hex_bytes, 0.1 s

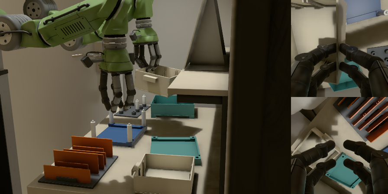R -79 242 864, -1 100 0, -54 0 84, 12, tips 18 -14 147, 18 14 146, -18 14 146, -18 -14 146. L 6 214 1266, 8 99 -7, -83 11 54, 0, tips 19 5 146, 18 -7 146, -18 -7 146, -18 6 146. Base. Camera 447, -1 25 97, 100 2 0

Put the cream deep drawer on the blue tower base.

800800800800800800E5E80080080080080080080080080080080080082F8157EE8038218E5FFF800800800800800800800800800800800800800800800
